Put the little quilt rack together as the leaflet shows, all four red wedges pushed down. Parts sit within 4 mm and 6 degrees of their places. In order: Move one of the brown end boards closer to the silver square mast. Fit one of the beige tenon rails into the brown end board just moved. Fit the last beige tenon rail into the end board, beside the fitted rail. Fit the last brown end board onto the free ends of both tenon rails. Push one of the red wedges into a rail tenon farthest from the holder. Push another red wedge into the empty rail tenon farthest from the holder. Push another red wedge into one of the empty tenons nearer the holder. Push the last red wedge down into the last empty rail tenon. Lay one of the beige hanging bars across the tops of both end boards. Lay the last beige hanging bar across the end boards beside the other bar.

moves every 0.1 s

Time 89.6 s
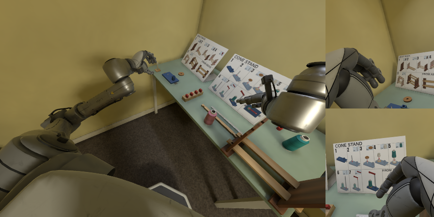C549 R581586336476572565594500535013t515530634i516571635m507547580r489543572e642539251 L481580394550573547491558419045t514480634i525419635m507419635r489418632e385605317 E523549

B511519541
B508513528
B504506514
hold
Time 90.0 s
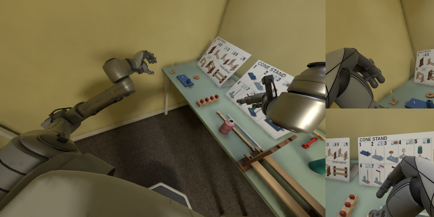C549 R581586336476572565594500535013t515530634i516571635m507547580r489543572e642539251 L481580394550573547491558419045t514480634i525419635m507419635r489418632e386605317 E523549

hold
hold
hold
hold
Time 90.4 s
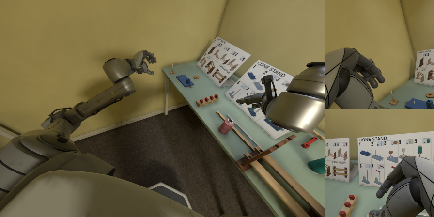C549 R580586337475572565594500535013t515530634i516571635m507547580r489543572e641540252 L481580394550573547491558419045t514480634i525419635m507419635r489418632e385605318 E523549

hold
hold
hold
R500502499e500504500 L500502499e501503501
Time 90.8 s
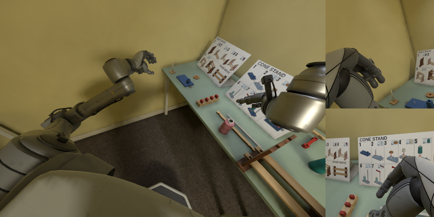C549 R580586337476572565594500535013t515530634i516571635m507547580r489543572e641540252 L481580394550573547491558419045t514480634i525419635m507419635r489418632e385605318 E523549

R500509499e500511500 L500509499e501510501
R500517499e500519501 L500517499e501518501
R500523499e500524501 L500523499e502524499
R500526499e500525501 L500526499e502526498
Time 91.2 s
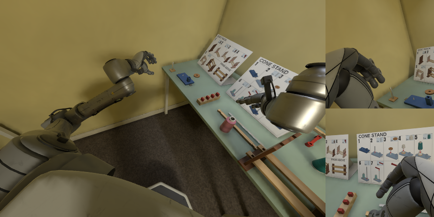C549 R581586337476572565594500535013t515530634i516571635m507547580r489543572e642541252 L481580394550573547491558419045t514480634i525419635m507419635r489418632e385607318 E523549

R500524499e500523501 L500523499e501524499
R500521499e500523501 L500521498e501522501
R500520499e500523500 L500520498e501522502
R500522498e500524500 L500522499e501523501
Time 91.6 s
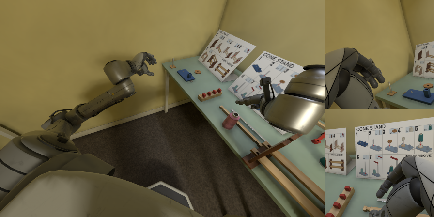C549 R581587337475572565594500535013t515530634i516571635m507547580r489543572e641541252 L481582394550573547491558419045t514480634i525419635m507419635r489418632e385606317 E523549

R500521499e500523500 L500521499e502522501
R500519499e500521500 L500518499e501520502
R500512499e500516500 L500511499e501515505
R500505499 L500504499
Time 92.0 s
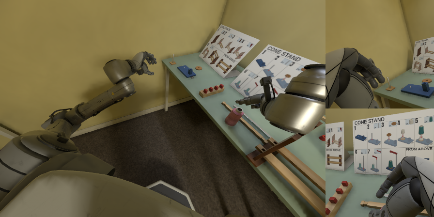C549 R581586337476572565594500535013t515530634i516571635m507547580r489543572e641540252 L481581394550573547491558419045t514480634i525419635m507419635r489418632e385606318 E523549

hold
hold
hold
hold
E497500
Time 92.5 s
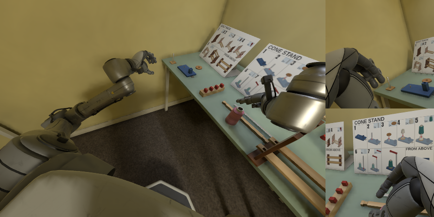C549 R581586337476572565594500535013t515530634i516571635m507547580r489543572e641540252 L481580394550573547491558419045t514480634i525419635m507419635r489418632e385605318 E523549

E481499
E451499
E417498
E386497
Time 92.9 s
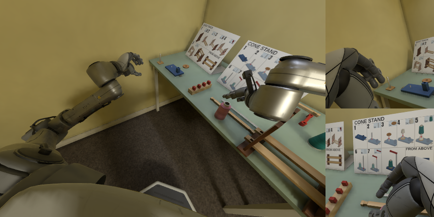C549 R569586345469572562589500545013t515530634i516571635m507547580r489543572e638540267 L464580392545573552500558419045t514480634i525419635m507419635r489418632e377605306 E517548

E368496
E364496
E375496
E401497
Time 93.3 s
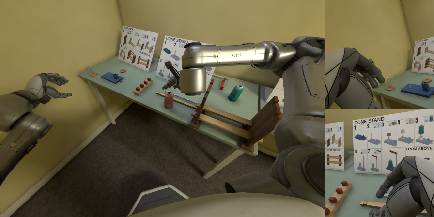C548 R491586367439572534548500588013t515530634i516571635m507547580r489543572e593540342 L378580346507573568546558433045t514480634i525419635m507419635r489418632e355606225 E482547

E438498
R501499499
hold
hold
